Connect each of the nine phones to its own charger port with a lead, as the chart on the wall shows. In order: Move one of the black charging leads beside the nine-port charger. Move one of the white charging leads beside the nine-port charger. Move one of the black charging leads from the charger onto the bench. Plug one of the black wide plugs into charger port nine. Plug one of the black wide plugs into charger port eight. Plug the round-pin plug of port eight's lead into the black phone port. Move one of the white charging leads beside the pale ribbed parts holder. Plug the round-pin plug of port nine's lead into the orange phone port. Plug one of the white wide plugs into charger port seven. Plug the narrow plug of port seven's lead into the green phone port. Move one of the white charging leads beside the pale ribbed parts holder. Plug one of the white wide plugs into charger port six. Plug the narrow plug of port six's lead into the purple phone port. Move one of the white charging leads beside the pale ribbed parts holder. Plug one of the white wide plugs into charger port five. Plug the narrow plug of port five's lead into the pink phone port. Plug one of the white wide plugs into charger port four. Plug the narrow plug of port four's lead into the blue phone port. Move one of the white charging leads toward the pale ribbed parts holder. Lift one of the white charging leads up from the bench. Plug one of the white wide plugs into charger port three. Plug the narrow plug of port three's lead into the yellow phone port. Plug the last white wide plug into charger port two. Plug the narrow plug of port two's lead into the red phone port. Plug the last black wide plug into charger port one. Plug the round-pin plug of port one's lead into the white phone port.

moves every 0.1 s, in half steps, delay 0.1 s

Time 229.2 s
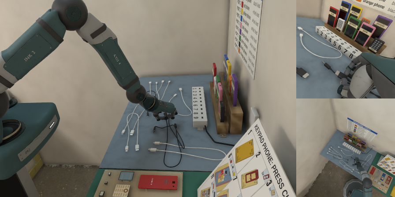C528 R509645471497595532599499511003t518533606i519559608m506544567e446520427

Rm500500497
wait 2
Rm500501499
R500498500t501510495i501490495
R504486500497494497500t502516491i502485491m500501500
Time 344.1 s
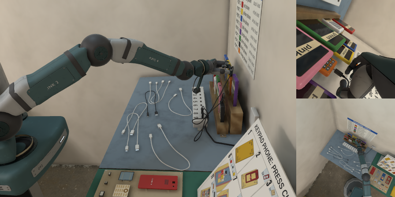C528 R585600485597517483517498598009t518530607i518564608m506543574e459549428

R503502503
Ri500495500
Ri500495500
Rt500501500i500495500
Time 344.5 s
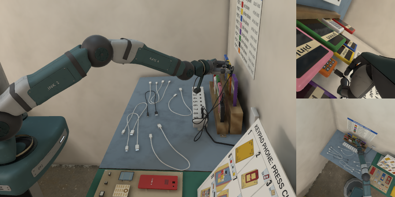C528 R585600485597517483517498598002t518534607i518559608m506543574e459550428

Rt500497500i501495500
R500504500i501495500
R501508498i501495499
R501512498t500500499i500499499
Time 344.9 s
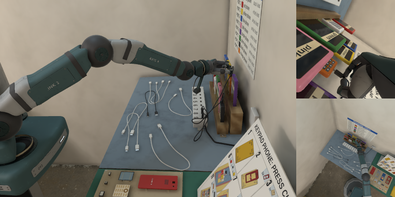C528 R585600485597517483517498598001t518533607i519553609m506543574e459550428

R501518498t501506498i501495497m500500499
R499524497t501513494i502489493m500500497
R499528497t502518491i504484488
Rt502518490i504482487m500500497
